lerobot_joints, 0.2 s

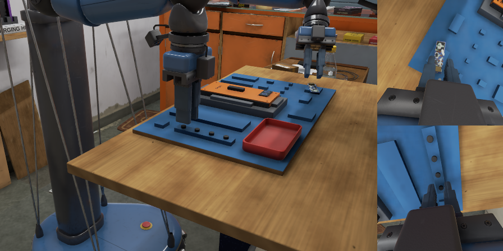R joints -2 4 96 0 -100 2, 461 -203 47, 0 0 -100, 0 -100 0, 18. L joints 15 23 63 36 -84 -88, 600 223 54, 20 -55 -81, -94 -34 0, 21. Torso joints 845. Base. Camera 771 -738 296, -45 79 -40, 86 50 2
{"right_j1.pos": -1.8, "right_j2.pos": 4.0, "right_j3.pos": 96.3, "right_j4.pos": 0.1, "right_j5.pos": -100.3, "right_j6.pos": 1.6, "right_grip.pos": 19, "left_j1.pos": 15.3, "left_j2.pos": 23.3, "left_j3.pos": 63.3, "left_j4.pos": 36.0, "left_j5.pos": -84.3, "left_j6.pos": -88.3, "left_grip.pos": 22, "t1.pos": 845.0, "forward.pos": 0.0, "left.pos": 0.0, "turn_left.pos": 0.0}

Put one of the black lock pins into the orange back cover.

{"right_j1.pos": -1.8, "right_j2.pos": 4.0, "right_j3.pos": 94.8, "right_j4.pos": 0.1, "right_j5.pos": -98.9, "right_j6.pos": 1.7, "right_grip.pos": 19, "left_j1.pos": 15.3, "left_j2.pos": 23.3, "left_j3.pos": 63.3, "left_j4.pos": 36.0, "left_j5.pos": -84.3, "left_j6.pos": -88.4, "left_grip.pos": 22, "t1.pos": 845.0, "forward.pos": -0.1, "left.pos": 0.0, "turn_left.pos": 0.0}
